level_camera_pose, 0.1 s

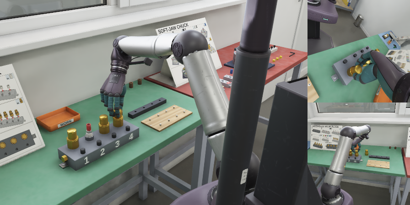R -116 547 1025, 0 100 0, -27 0 -96, 25, tips 15 27 125, 24 66 126, 6 67 125, -10 40 66, -21 40 59. Base. Camera 644, 1 44 90, 100 -2 0
R471637506500600500473500404025t500500500i500500500m500500500r500500500l500500500 B500500500

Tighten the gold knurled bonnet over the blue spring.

R471637506500600500465500406023t500500499i500498500m500497500
